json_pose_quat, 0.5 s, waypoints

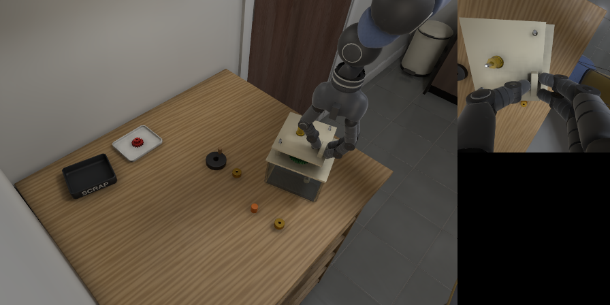R 550 -154 172, 1 0 -100, -98 -22 -1, 12, tips 0 -17 174, 15 18 176, -15 17 176. Base. Camera 386 428 754, 41 -53 -74, -77 -63 3
{"arm": {"position": [0.550, -0.154, 0.172], "rotation": [0.004, -0.781, 0.624, -0.002], "gripper": 0.012, "thumb": [0.000, -0.017, 0.174], "index": [0.015, 0.018, 0.176], "middle": [-0.015, 0.017, 0.176]}, "base": [0.000, 0.000, 0.000]}

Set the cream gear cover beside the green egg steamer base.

{"arm": {"rotation": [0.003, -0.780, 0.626, 0.000], "gripper": 0.014, "thumb": [0.000, -0.019, 0.176], "index": [0.015, 0.016, 0.178], "middle": [-0.015, 0.016, 0.178]}, "base": [0.001, 0.001, 0.000]}
